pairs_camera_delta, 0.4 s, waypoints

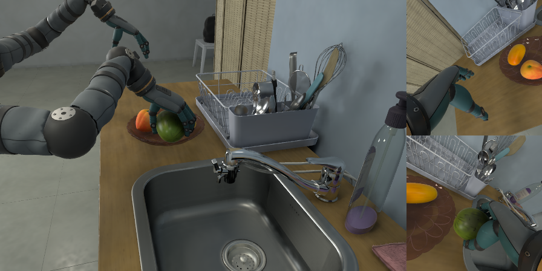R -86 -18 798, -1 84 54, 99 -6 12, 69, tips 16 6 124, 21 90 125, 4 89 125, -12 87 122, -28 86 109. L -260 -281 1050, -2 88 47, -96 11 -26, 96, tips 15 12 123, 21 -106 124, 4 -106 125, -13 -107 122, -28 -104 102. Camera 615, 2 -88 -47

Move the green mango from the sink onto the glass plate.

R: position x=-20 y=-38 z=+70 rotation rx=-2.0 ry=+0.7 rz=-0.3 grip=-14 thumb thumb_x=+1 thumb_y=+29 thumb_z=-3 index index_x=-1 index_y=-16 index_z=+0 middle middle_x=+0 middle_y=-9 middle_z=-1 ring ring_x=+0 ring_y=-5 ring_z=+0 little little_x=+0 little_y=+0 little_z=+0 | L: position x=+0 y=+0 z=-1 rotation rx=+0.0 ry=+0.0 rz=+0.0
